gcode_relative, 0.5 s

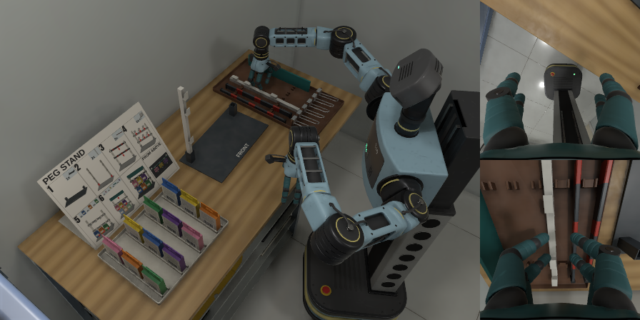R 499 -510 867, -1 1 -100, 51 86 0, 29, tips 19 -23 131, 19 23 131, -19 23 131, -19 -23 131. L 365 85 974, 6 -5 -100, 2 -100 5, 112, tips 19 66 131, 19 -66 131, -19 -66 131, -19 66 131. Base. Camera 447 858 2015, 6 -63 -77, -99 -10 0

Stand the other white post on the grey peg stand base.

T1 G91 G1 X-0.8 Y-6.5 Z-2.8 A-0.2 B-0.2 C0.6 S29.5
T2 G91 G1 X-0.1 Y0.3 Z0.0
